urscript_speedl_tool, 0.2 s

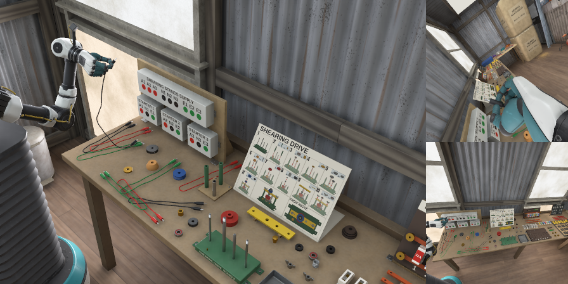R -389 790 1586, 93 31 20, 21 0 -98, 1, tips 18 35 105, 19 57 108, 7 45 63, -10 43 56, -22 42 51. Base. Camera 1271, 0 59 81, 100 0 0

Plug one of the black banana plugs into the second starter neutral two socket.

speedl(in_tool([-0.135, 0.072, -0.059, -0.08, -0.10, 0.06]), a=5)
rq_move(255)
set_thumb([0.000, 0.006, -0.001])
set_index([-0.001, -0.006, 0.000])
set_middle([0.000, 0.000, 0.000])
set_ring([0.000, 0.000, 0.000])
set_little([0.000, 0.000, 0.000])
set_base([0.000, 0.000, 0.00])
